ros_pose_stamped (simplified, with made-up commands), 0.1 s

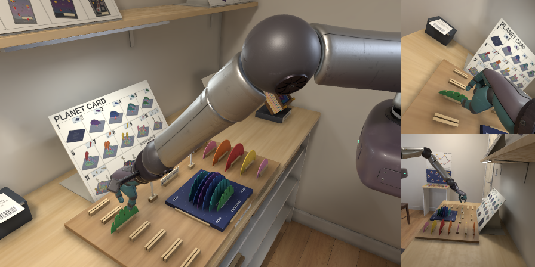R 646 259 91, 10 -1 -99, 99 -11 10, 11, tips 15 29 124, 15 65 126, 7 44 74, -10 40 66, -21 39 60. Base. Camera 151 656 632, 48 -74 -48, -84 -55 1
pose: {position: {x: 0.6456, y: 0.2591, z: 0.0914}, orientation: {x: 0.745, y: 0.665, z: 0.035, w: 0.036}}
gripper: {position: 0.0106}
thumb: {thumb_x: 0.0148, thumb_y: 0.0286, thumb_z: 0.1241}
index: {index_x: 0.0149, index_y: 0.0648, index_z: 0.1256}
middle: {middle_x: 0.0067, middle_y: 0.0436, middle_z: 0.0735}
ring: {ring_x: -0.0098, ring_y: 0.0405, ring_z: 0.0659}
little: {little_x: -0.0213, little_y: 0.0395, little_z: 0.0596}
base: {forward: 0.0000, left: 0.0000, turn_left: 0.000}

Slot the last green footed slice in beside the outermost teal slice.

pose: {position: {x: 0.6450, y: 0.2587, z: 0.0805}, orientation: {x: 0.745, y: 0.665, z: 0.035, w: 0.036}}
gripper: {position: 0.0038}
thumb: {thumb_x: 0.0148, thumb_y: 0.0326, thumb_z: 0.1241}
index: {index_x: 0.0159, index_y: 0.0588, index_z: 0.1256}
middle: {middle_x: 0.0066, middle_y: 0.0435, middle_z: 0.0729}
ring: {ring_x: -0.0098, ring_y: 0.0403, ring_z: 0.0653}
little: {little_x: -0.0211, little_y: 0.0395, little_z: 0.0597}
base: {forward: 0.0001, left: -0.0001, turn_left: 0.000}
